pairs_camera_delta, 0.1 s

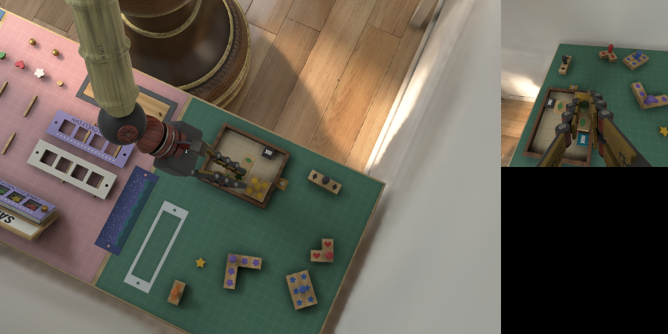R -31 19 1229, 68 35 65, -27 94 -22, 14. Base. Camera 1310, 1 -22 -98

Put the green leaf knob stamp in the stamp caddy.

position x=+0 y=+1 z=+4 rotation rx=+0.0 ry=-0.1 rz=-0.2 grip=-14 | base forward=+0 left=+0 turn_left=+0.0
